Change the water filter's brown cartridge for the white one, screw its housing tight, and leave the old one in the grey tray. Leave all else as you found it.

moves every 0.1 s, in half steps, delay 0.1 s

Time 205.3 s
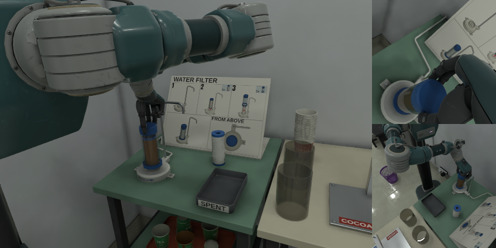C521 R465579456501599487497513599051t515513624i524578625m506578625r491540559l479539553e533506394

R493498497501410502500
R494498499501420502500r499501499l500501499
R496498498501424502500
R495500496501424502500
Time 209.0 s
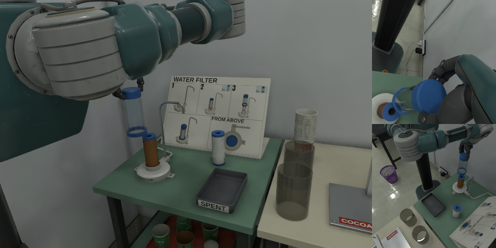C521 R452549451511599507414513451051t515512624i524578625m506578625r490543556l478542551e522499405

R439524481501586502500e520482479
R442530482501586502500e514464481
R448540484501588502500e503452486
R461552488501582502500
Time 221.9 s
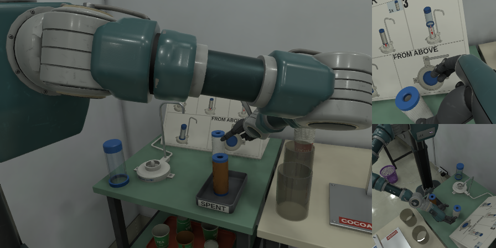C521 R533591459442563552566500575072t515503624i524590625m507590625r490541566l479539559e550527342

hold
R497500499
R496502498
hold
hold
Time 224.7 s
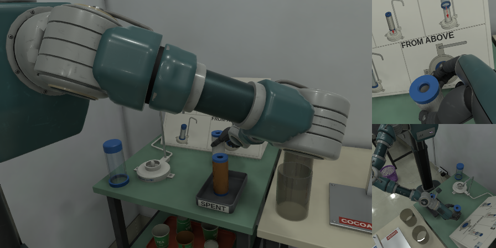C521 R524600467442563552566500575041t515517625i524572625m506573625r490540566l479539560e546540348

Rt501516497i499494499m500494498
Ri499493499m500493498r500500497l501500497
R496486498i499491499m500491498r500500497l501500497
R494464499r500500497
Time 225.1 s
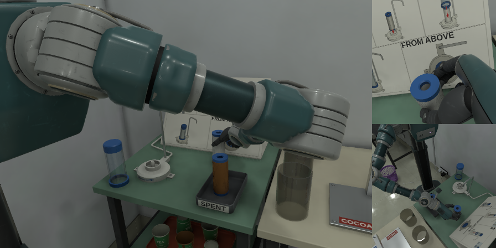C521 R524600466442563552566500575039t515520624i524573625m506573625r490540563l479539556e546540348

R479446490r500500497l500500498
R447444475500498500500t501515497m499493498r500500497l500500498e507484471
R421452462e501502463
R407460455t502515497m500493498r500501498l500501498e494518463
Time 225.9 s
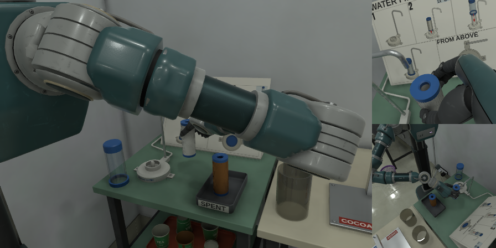C521 R495584454442563551566500575038t515519624i524572626m506572625r491541557l479540552e545542338

R398502499e473550535
R400508505501498502500r500502499l500501500
R411508507
R427506506
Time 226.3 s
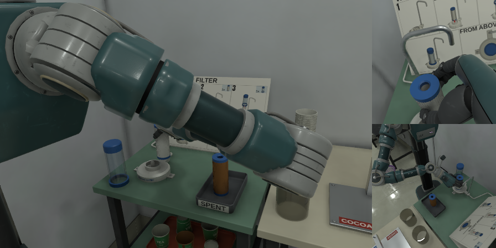C521 R474585454441563551565499576038t515519624i524572626m506572625r490542556l478542551e539554345

R452504504
R478502500
R494500499
hold
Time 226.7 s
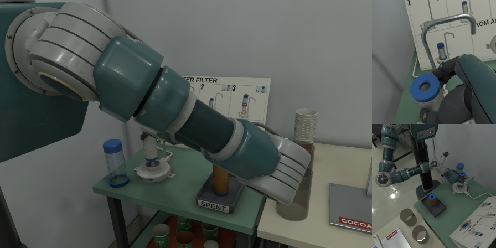C521 R466586455441563551565499576038t515519624i524572626m506572625r490543556l478542551e534560350

hold
R497502502
R496506501499500498500
R496508501498500497500e503496505
R497510499499500496500e503496505
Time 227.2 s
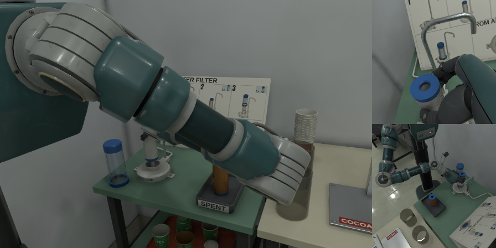C521 R466586455441563551565500576038t515519624i524572626m506572625r490543556l478542551e533560351

R497510499
R497510499
R497510499
R497510499
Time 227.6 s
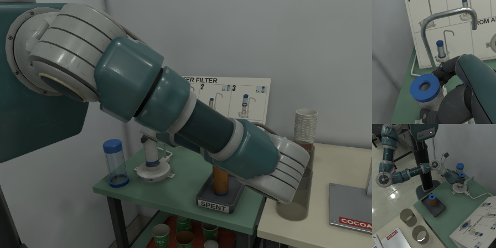C521 R466589455442564550565499576038t515519624i524572626m506572625r490543556l478542551e533561351

R497510499
R497510499
R497510499
R497510499
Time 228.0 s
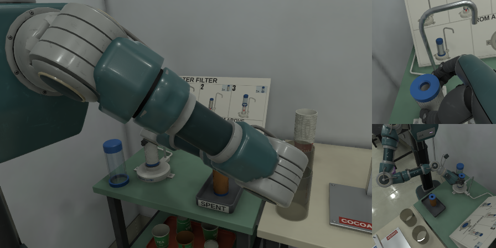C521 R466591455442564550565499576038t515519624i524572626m506572625r490543556l478542551e532562350

R497510499
R497510499
R497510499
R497510499
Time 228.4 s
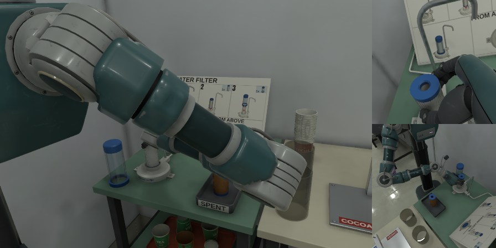C521 R466594455442564550565499576038t515519624i524572626m506572625r490543556l478542551e531563349

R497510499
R497510499
R497510499
R497498499
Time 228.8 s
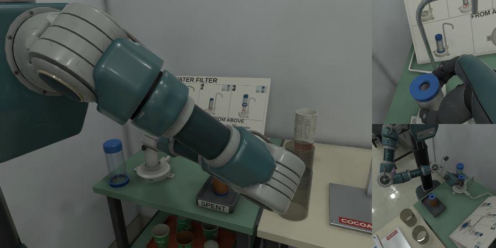C521 R466595455442564551565498576038t516519624i524572626m507572625r490543556l478542551e531564349

hold
hold
R497500499
hold
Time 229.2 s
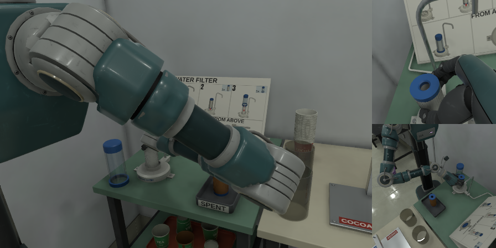C521 R466595455442564550565499576038t516519624i524572626m507572625r490543556l478542551e531564349

hold
Rt500510499i499495499m500496499
R500498500t500502500i500499500m500499500
Rt500499500i500501500m500501500
R499498498t500499500i500502500m500502500
R499496498t500499500i500502500m500502500
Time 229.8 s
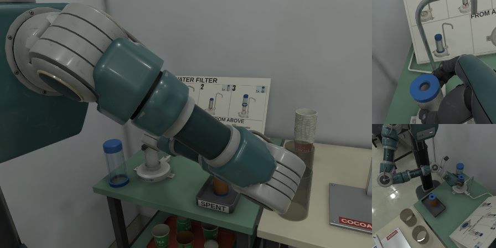C521 R466595455442564550565499576042t516517624i524573626m507574625r490543556l478542551e531563349

R502494496t500498500i500502500m500502500
R513484487t500494500i500508500m500507500r500499502l500499501
R522468475499498498500t500489500i500513500m500512500r500500504l500500503
R520444472493488493500t500485500i500516500m500515500r500499503l500499504
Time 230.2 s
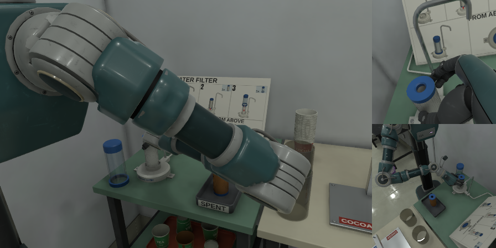C521 R468592453442564550565499576052t516513624i524579626m507579625r490542557l478541552e532562347

R506426477487476487500t499487500i500514499m500514500r500498506e558410518
R479422490482462481500i500508499r500498505l501498504e555392560
R452428501479450473500t500497500r500499505
R438444505478446467500r500500502l501499503
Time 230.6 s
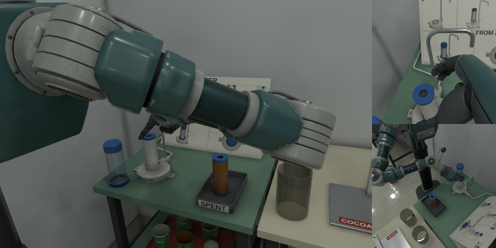C521 R466576448442577527543501590083t515498625i524595625m507595625r490540564l479539557e544540357

R436462505481444465500r500500502
R435482503485444464500r500500501
R435496503487446463500l500500501
R433504502491446462500e460436597
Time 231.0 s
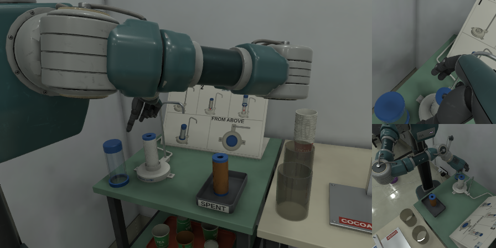C521 R455572448458591499509505599083t515498625i524595625m507595625r490540566l479539559e543526375

R435508500496446462500e449442592
R434508499500448461500e443446587
R434508499503448462500
R443506498505454468500
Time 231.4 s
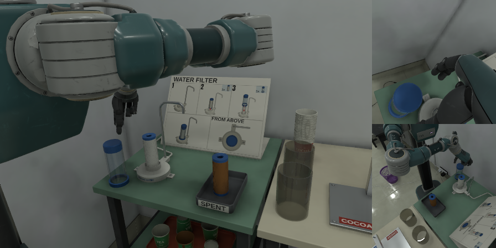C521 R442574447489598486471511595083t515498625i524595625m507595625r490540566l479539560e532513396

R456504499506466477500
R476504497505482487500
hold
R499500498500498500500
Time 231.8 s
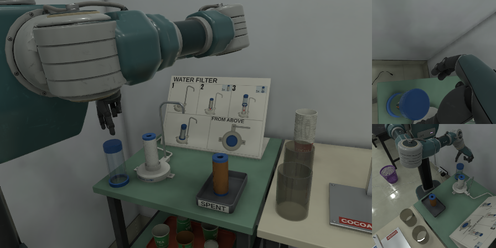C521 R436575447507599489453513587083t515498625i524595625m507595625r490540566l479539560e521507406

hold
hold
R497516492t500502500i500496500m500497500
R498534487t500508500i500494500m500495500
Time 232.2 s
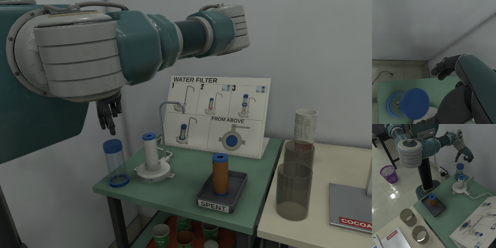C521 R436575447507599488453514587083t515498625i524595625m507595625r490540566l479539560e521507406

R501542487t500506500i500494500
R500544493i500495500m500495500
R499542496t500503500m500495500
R498534497t500504500i500497500m500498500r500500499
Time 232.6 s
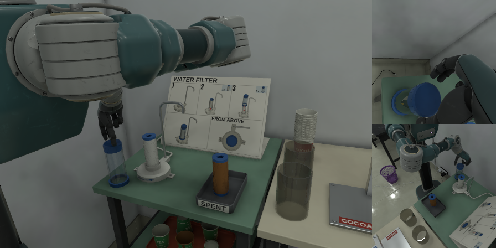C521 R436585445507599488453514587068t515505625i524587625m507588625r490540566l479539560e521515406

R497520499t500501500i500499500m500498500r499500500
Rt500501500i500498500m500498500r499500500
R497500499i500500501m500499500r500500501
Rr501500500
Ri500501500
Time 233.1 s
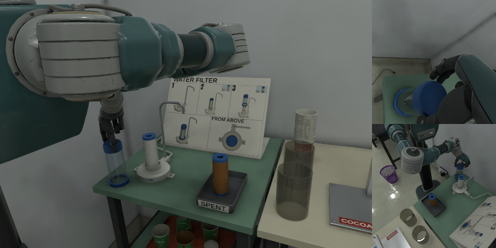C521 R436588445507599488453514587064t516507625i524586626m507586625r490540566l479539560e521517406

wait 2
R499498498e500494500
Re500494500
R499500498
hold
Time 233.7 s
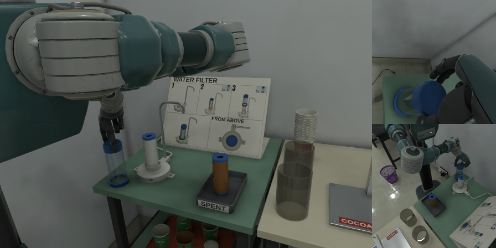C521 R436588445507599488453514587064t516507625i524586625m507586625r490540566l479539560e521516406

hold
Rt499504500i500495500m500495500
hold
Rt500504500i500495500m500495500
Rt500504500i500495500m500495500
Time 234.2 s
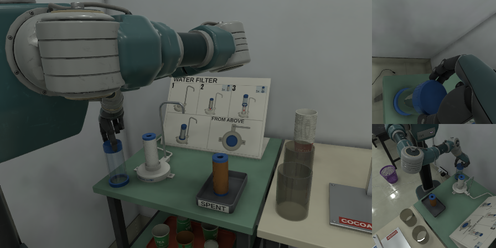C521 R436588445507599488453514587057t515510625i524582625m507581626r490540566l479539560e521516406

Rt500499500i500495500m500495500
Ri500495500m500500499
Rt500504500i500499500m500498499
Rt501516498i499496499m500494498r500500498l500500498
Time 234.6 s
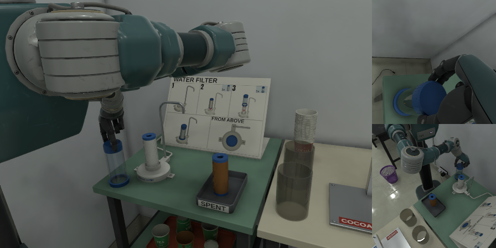C521 R436588445507599488453514587055t515509625i524577626m507579625r490540566l479539560e521516406

Rt502526496i499491498m499489497r500500497l501500497
Rt502527495i499488498m499487497
R497486499500494500500t501527495i499486498m500485497r500500497l501501497
R497462499500482500500r500500497
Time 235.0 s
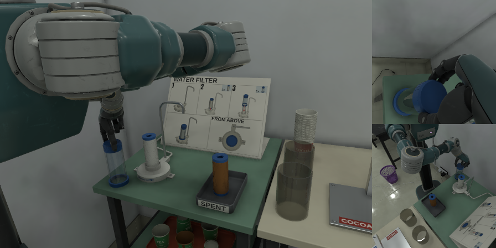C521 R436588445507599488453514587051t515513624i524578625m506579625r491540563l479539557e521516406

R503436501500464500500l500500498
R508418502500442500500m499485496r500500497l500500498
R512416504503428501500
R515428504501424502500r499501497l500501498
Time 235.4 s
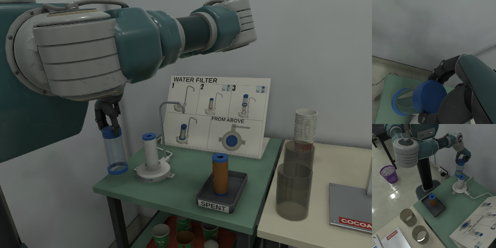C521 R438573445510599491427514567051t515512624i524577625m506579625r491540560l479540554e524505404

R519440507501422502500e514510485
R519440507501418502500e508534494
R521438505498414501500r500501499l500501499e494530509
R521436505498412501500
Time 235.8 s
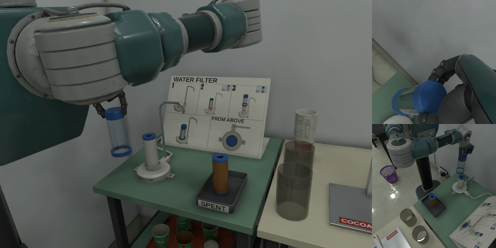C521 R443558447512599500401512506051t515512624i524577625m506579625r490541557l478541552e526504401

R521442505498412501500
R524448508498412501500r500501499l500500499
R533460509497412499500e462494530
R545482513499412498500e461492531
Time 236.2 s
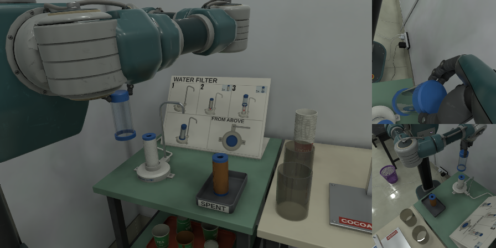C521 R449547449508599507418510444051t515512624i524577625m506579625r490542556l478542551e520505407

R553498517499412498500e465492526
R558508518499412498500e465466524
R556512518499418496500e470450516
R546508515501434497500e476460511
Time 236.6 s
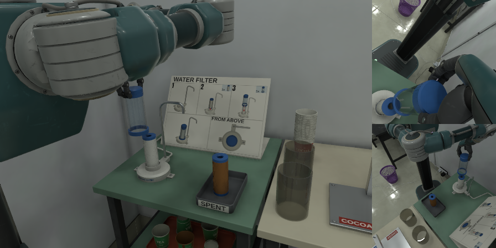C521 R460548453502599510468511406051t515512624i524577625m506579625r490542556l478542551e513499411

R530504509499454498500e484484508
R514502503499478498500e490498507
R504500499501494497500e497500502
Re498498501
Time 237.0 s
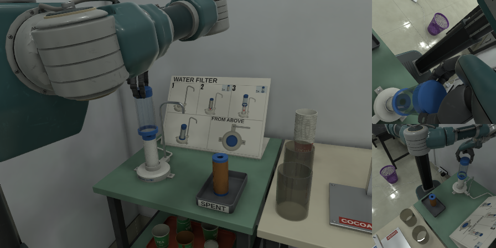C521 R464548455500599510488510401051t515512624i524577625m506579625r490542556l478542551e512497412

hold
R499502498
R500512500500500500500
R500522500499498503500
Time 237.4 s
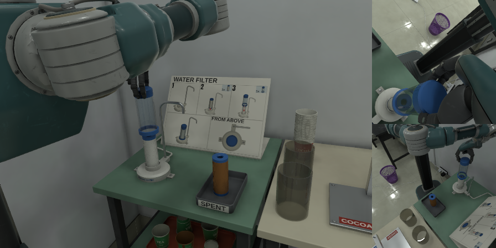C521 R465549455501599510488510401051t515512624i524577625m506579625r490542556l478542551e512497412

R500528500499496503500
R499534498500486500500
R499544498500466500500
R499556498500450500500e483520511
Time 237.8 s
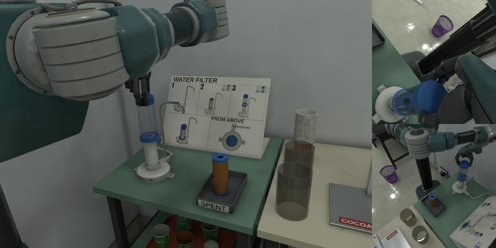C521 R465556455499599510497510401051t515512624i524577625m506579625r490542556l478542551e512500413

R497564499502442499500e478518515
R496564498502440499500e482528512
R498560497500442500500
R499550498500452500500
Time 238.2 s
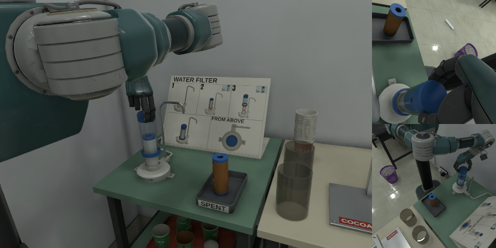C521 R465571455494599508543510410051t515512624i524577625m506579625r490542556l478542551e507507415

R499536498502472499500
R499524498502490499500e497534502
R499520498e502540496
R499516498500500500500e501530497
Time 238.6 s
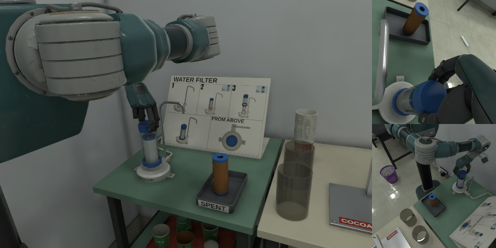C521 R465577455493599508555510417051t515512624i524577625m506579625r490542556l478542551e507511416

R499508498e497510502
Re500504500
hold
Rt499527495m500485496r500501500
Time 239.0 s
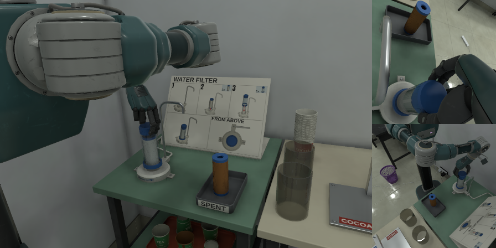C521 R465579455493599508555510417051t516512624i524577625m506579625r490542556l478542551e507515415

R496502498500504500500
R496502498500516500500
R496502498500532500500
R495502496500548500500
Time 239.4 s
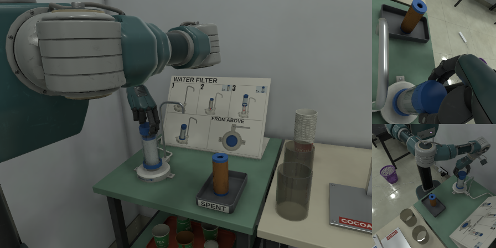C521 R465579455494599509544510411051t514512624i524577625m507579625r490543556l478542551e507516415

R493502497500564500500e508512494
R492502496500580500500
R492502498500594500500
R492502498500604500500t502527495i498487498e537524473
